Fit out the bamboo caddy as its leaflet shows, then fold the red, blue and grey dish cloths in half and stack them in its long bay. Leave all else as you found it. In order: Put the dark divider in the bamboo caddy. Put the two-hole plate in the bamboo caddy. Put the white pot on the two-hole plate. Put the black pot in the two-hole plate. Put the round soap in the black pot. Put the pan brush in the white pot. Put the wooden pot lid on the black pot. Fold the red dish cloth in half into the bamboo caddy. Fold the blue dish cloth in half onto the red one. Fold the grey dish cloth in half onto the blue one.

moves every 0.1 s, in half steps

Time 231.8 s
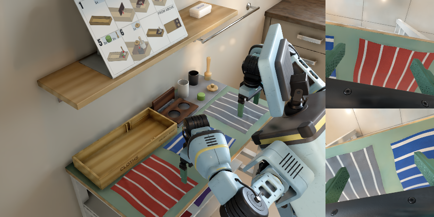C538 R582724530501600500431501428110e628687589 L520731452500600499430499428110e545688380

hold
Re494510502
Re483526503
Re476536503
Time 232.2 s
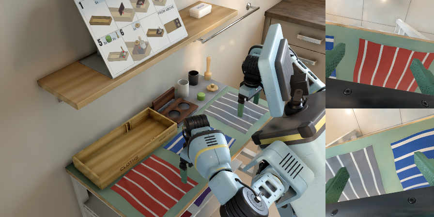C538 R582723530501600500431501428110e627690589 L520731452500600499430499428110e545688380

hold
hold
Re497504499
hold
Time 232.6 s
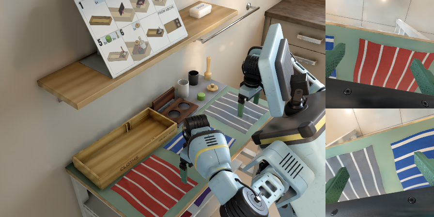C538 R582724530501600500431501428110e624693590 L520731452500600499430499428110e545688380

hold
hold
hold
B502504500
B506509500
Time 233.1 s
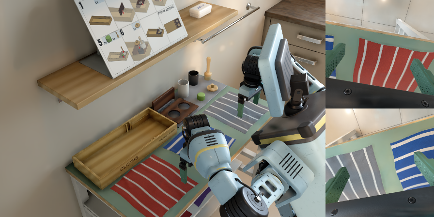C538 R582723530501600500431501428110e624693589 L520730452500600499430499428110e544688380

B510515500
B513520500
B515525501
B517529501
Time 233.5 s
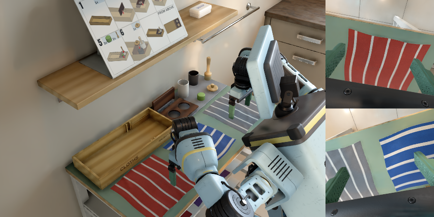C538 R571723528501600500431501428110e614693587 L509731449500600499430499428110e535688378

B520533500
B522535500
B523536501
B523536501
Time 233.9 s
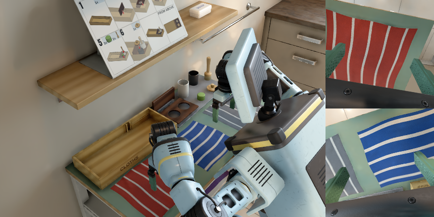C538 R553724523501600500431501428110e598693583 L492731445500600499431499428110e518688373

B522536500
B521535500
B520533501
B519530501
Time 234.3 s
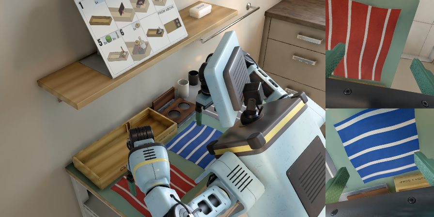C538 R536723518501600500431501428110e580693578 L475731440500600499431499428110e501688369

B516526500
B513521500
B510516500
B507511500
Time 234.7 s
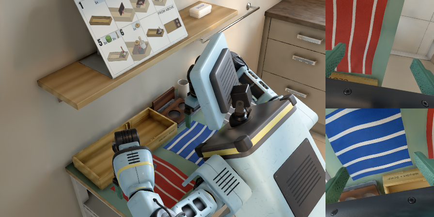C538 R527724516501600500431501428110e569693576 L465731438500600499431500428110e491688366

B504506500
hold
hold
R501500509502498503500
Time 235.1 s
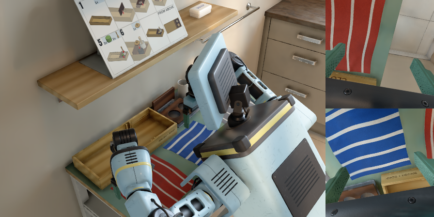C538 R526723516501600500431501428110e567693575 L464731437500600499431499428110e489688366

R497502518504498507495
R495504536509496511500
R493506552512492516491
R492508562515490519500
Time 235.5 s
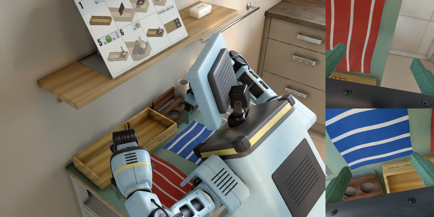C538 R525725525491599507434500425100e571694579 L464731437500600499431499428110e489688366

R491506565516490521495
R492506566517490520500
R492506566517490520496
R490506563516490521500
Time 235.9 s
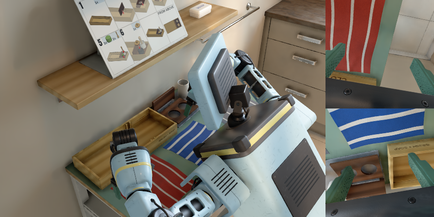C538 R523726539475595518441500420091e580697586 L464731437500600499431499428110e489688366

R491504557513492518500
R495502541510494512500
R497502525507496507500
R498500511503498505500
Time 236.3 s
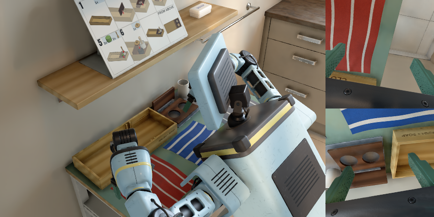C538 R522727547467592523444500417091e587700590 L464731437500600499431499428110e489688366

hold
hold
hold
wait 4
R496502505502496499497
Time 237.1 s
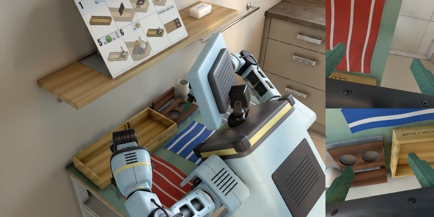C538 R522727547466591523444500417091e587700591 L464731437500600499431499428110e489688366

R492504510502490499500
R488508519502482499500
R485508526502476499494
R483510532503472498500
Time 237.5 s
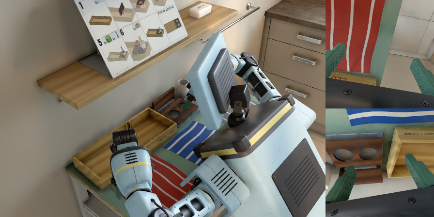C538 R520728550464591519455501411082e589704592 L464731437500600499431499428110e489688366

R480510532503470498496e517520513
R480512532503468498500e516518511
R481510533503468498497
R481510533504468500500
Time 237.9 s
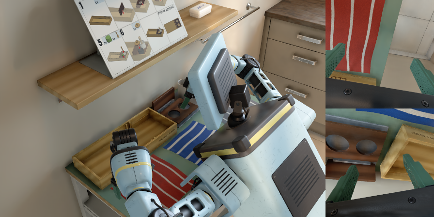C538 R515731558462592512480504402075e592708595 L464731437500600499431499428110e489688366

R481512533504470500496
R481510533503470498500
R481510533505468497497
R481510533505468497500
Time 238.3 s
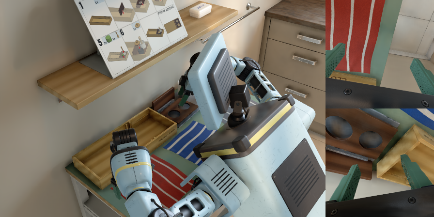C538 R511733564462592506500507400068e594712596 L464731437500600499431499428110e489688366

R481512531503468498496
R483512532503470498500
R483512532504470500497
R481510533504468500500
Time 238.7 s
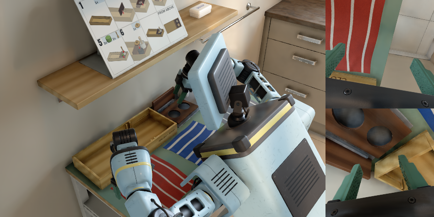C538 R507736572462593499526510404061e594716597 L464731437500600499431499428110e489688366

R481510533503468498496
R483512532503468498500e494504499
R483512532503470498497
R483510532505470497500
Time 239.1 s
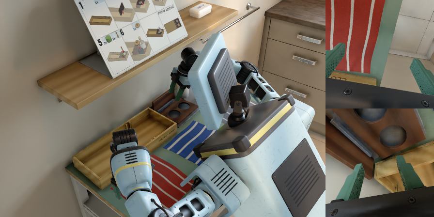C538 R503738579465593492548511413054e592717597 L464731437500600499431499428110e489688366

R483512532505468497497
R483510530504470500500
R485510528504472500500
R488508522502480499500
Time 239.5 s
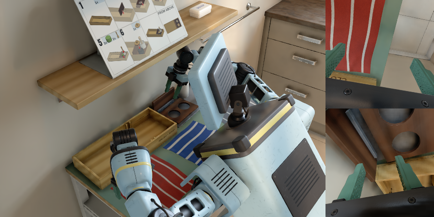C538 R500740586469594488566512426051e588719595 L464731437500600499431499428110e489688366

R492506514502488499500
R497502507502494499500
hold
hold
hold
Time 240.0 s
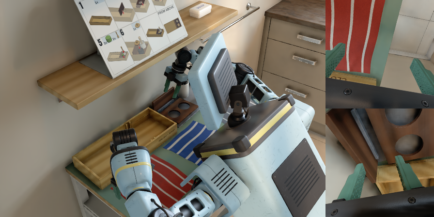C538 R499741587470595487569512429051e587719595 L464731437500600499431499428110e489688366

R498500501501500502497
R493500504501498502500
R492502505500496500497
R490502506500494500500
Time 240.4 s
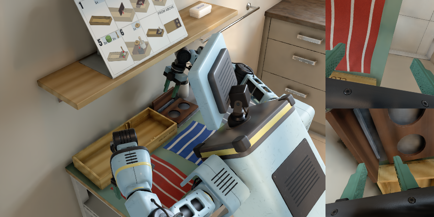C538 R498741587470594487570513430045e586719594 L464731437500600499431499428110e489688366

R490502506
R491500508500496500500
R492500505500494500500
R492502505
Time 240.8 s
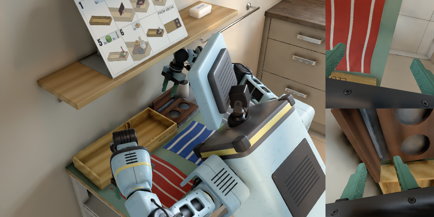C538 R496741589470594486573512432045e584719593 L464731437500600499431499428110e489688366

R492502505501496502497
R490504506501496502500
R490504506501496502500
R490504506500496500500
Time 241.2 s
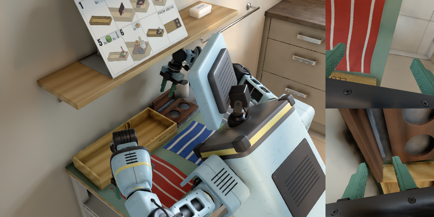C538 R494742590470594485574514435042e582719593 L464731437500600499431499428110e489688366

R492502505500496500500
R492502505500496500500
R493504507501496502500
R493508504
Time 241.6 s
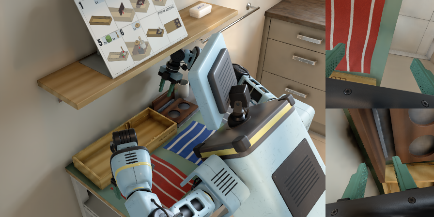C538 R492742591470594484576513437042e580719592 L464731437500600499431499428110e489688366

R495510503500498500500
R497512502
R498512501
R497512502502498499500
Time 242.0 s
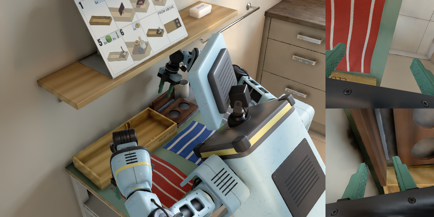C538 R492745592470594484577514438042e579720592 L464731437500600499431499428110e489688366

R497510502
R497510499
R500512500
R498512501
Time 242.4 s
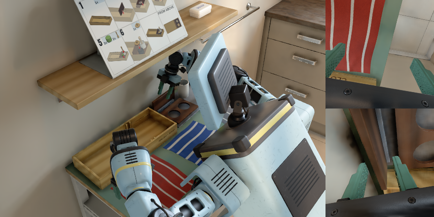C538 R491747592471594484578514439042e579721591 L464731437500600499431499428110e489688366

R498512501e504498502
R500512500
R500510500
R500510500498500501497
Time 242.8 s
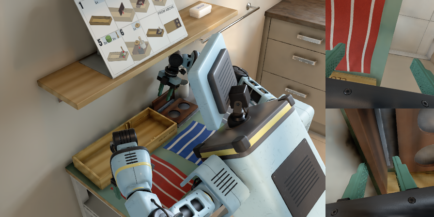C538 R491750592471594484578514438042e580721592 L464731437500600499431499428110e489688366

R498512501
R498512501
R500512500
R500512500
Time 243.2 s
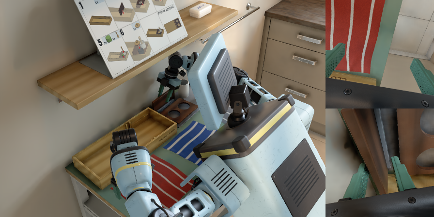C538 R491752592470594483578514438039e580723592 L464731437500600499431499428110e489688366

R500512500
R498512501
R498512501
R498510501
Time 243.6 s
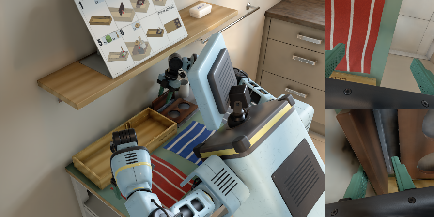C538 R491754592470594484578514438039e580724592 L464731437500600499431499428110e489688366

R500508500
hold
hold
hold
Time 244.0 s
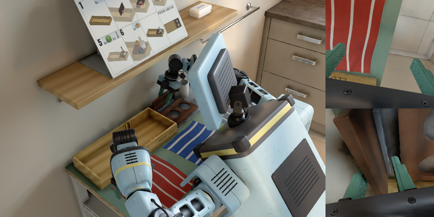C538 R490756592470594484578514438039e580725592 L464731437500600499431499428110e489688366

R500498500500500500491
hold
R500500500
hold
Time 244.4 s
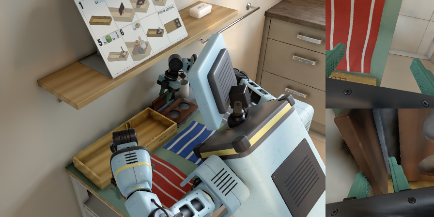C538 R491755592470594484578514438030e580725592 L464731437500600499431499428110e489688366

R500500500500500500492
R500500500
hold
hold
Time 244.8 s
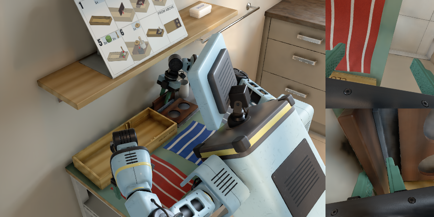C538 R490756592470594484578514438022e580725592 L464731437500600499431499428110e489688366

R500500500500500500493
hold
R500500500500500500494
hold
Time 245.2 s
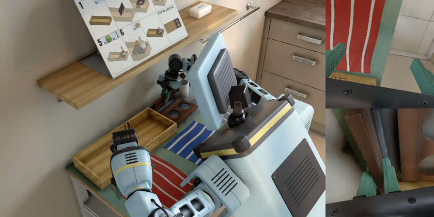C538 R491756592471594483577513438012e580725592 L464731437500600499431499428110e489688366

hold
hold
R500500500501500502494
R500500500501500502494
R498500501500500500494
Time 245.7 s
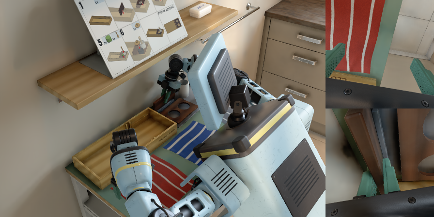C538 R491756592470594484577514438012e581725593 L464731437500600499431499428110e489688366

hold
hold
hold
R500492500
R502482499
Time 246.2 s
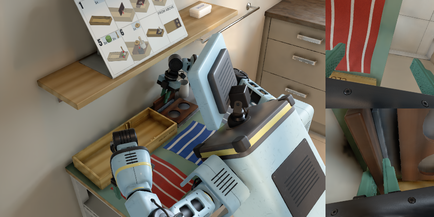C538 R491755592470594484577513438011e580725592 L464731437500600499431499428110e489688366

R502466496
R506456494
R507452489500504500500
R505458482499508498500
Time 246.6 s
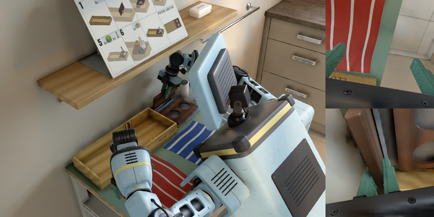C538 R491747591470594484577514437011e580721592 L464731437500600499431499428110e489688366

R507468474498516497500
R506474465495522496500
R507480462494526494500
R507480462494526494500e502482499
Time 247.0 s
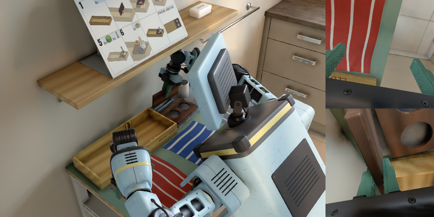C538 R493741584470595486567510426011e580718592 L464731437500600499431499428110e489688366

R507482462495526496500
R506484461495526496500
R503488463496526498500
R501490464496526498500
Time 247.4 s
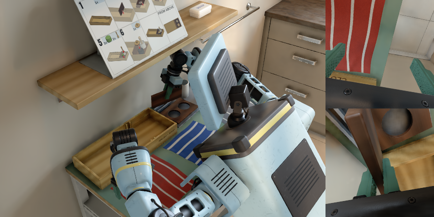C538 R494738576470595489551506414011e580715592 L464731437500600499431499428110e489688366

R499494465496526498500
R498496463497526499500
R495498463497526499500
R496498464497526499500
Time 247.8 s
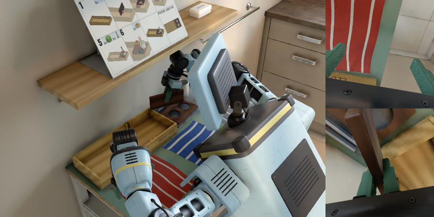C538 R493737569469595493533504406011e579714590 L464731437500600499431499428110e489688366

R498500466497526499500
R498500466498528501500
R496498464498528501500
R496498464497526499500
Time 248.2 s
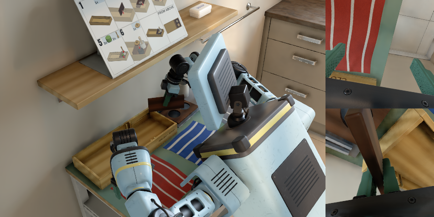C538 R492737561468595499513503401011e576713589 L464731437500600499431499428110e489688366

R496500464497526499500e485486488
R496500464497526499500e484484486
R496498464497526499500
R498498466497528499500
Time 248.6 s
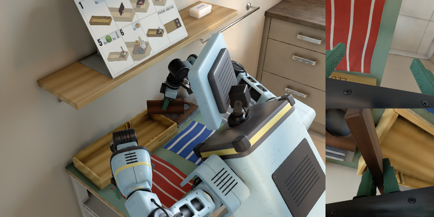C538 R492736554469595503493501400011e573710586 L464731437500600499431499428110e489688366

R498500466500528500500
R495500465500526500500
R492500465497526499500
R491500468497526499500
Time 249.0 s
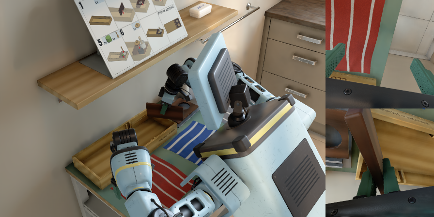C538 R491737546470595509473500404011e568708582 L464731437500600499431499428110e489688366

R490500469500526500500
R490500469500528500500
R490500469500528500500
R488500470500526500500
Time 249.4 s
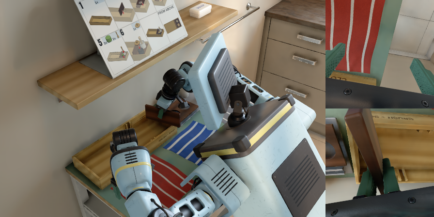C538 R488737540473595514454500411011e562706576 L464731437500600499431499428110e489688366

R485500469500526500500e475486468
R487500468500526500500e477482467
R488500470500526500500
R489500471498524501500
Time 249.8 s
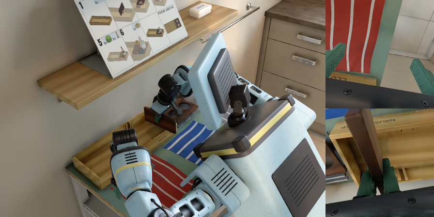C538 R485737533476595520437500422011e557703569 L464731437500600499431499428110e489688366

R492500479498518501500
R494500487500512500500
hold
hold
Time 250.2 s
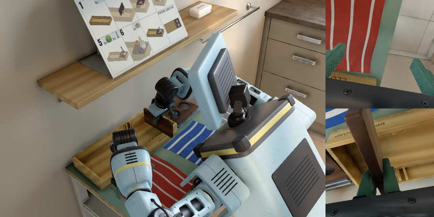C538 R484737530478595522430500429011e554702566 L464731437500600499431499428110e489688366

hold
hold
hold
R500502500 L500494500
Re503494501 L502484499e496492498
